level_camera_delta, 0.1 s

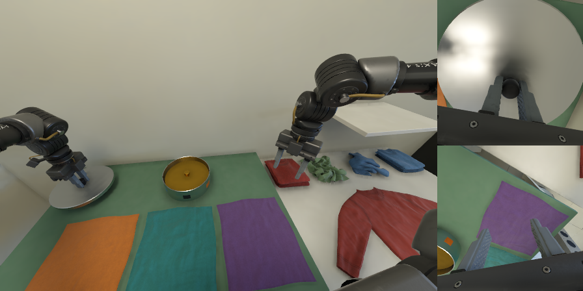R 225 354 335, -12 98 -13, 75 0 -66, 61. L -567 489 392, -1 100 0, -5 0 100, 23. Base. Head -14 37. Camera 1397, 0 61 80, 100 0 0

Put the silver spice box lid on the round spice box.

R500500500 L530483503500500500477
